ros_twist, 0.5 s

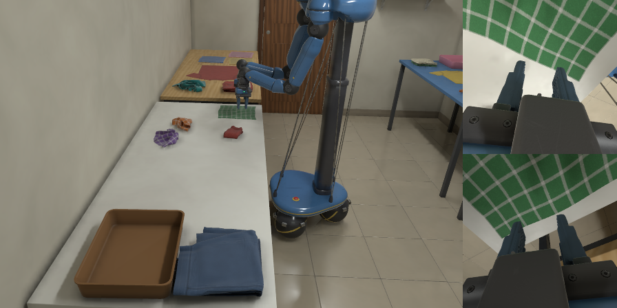R 474 -208 76, -1 0 -100, 92 -38 -1, 45. L 469 -2 78, 5 3 -100, -97 -22 -5, 40. Base. Camera 515 2390 950, 1 -89 -45, -100 -2 2

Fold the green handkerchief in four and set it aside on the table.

right_twist: {linear: {x: 0.011, y: 0.018, z: -0.012}, angular: {x: -0.01, y: -0.01, z: 0.46}}
right_gripper: {position: 0.042}
left_twist: {linear: {x: 0.030, y: 0.021, z: -0.016}, angular: {x: -0.03, y: 0.08, z: -0.35}}
left_gripper: {position: 0.043}
cmd_vel: {linear: {x: 0.000, y: 0.000}, angular: {z: 0.000}}
